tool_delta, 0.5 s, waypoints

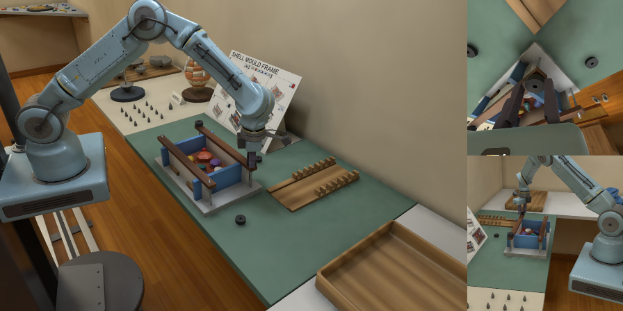R 53 535 783, -1 100 2, 9 2 -100, 35. Base. Camera 657, 0 55 84, 100 0 0

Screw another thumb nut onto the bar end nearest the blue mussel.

R499503480500500498501 B500500500
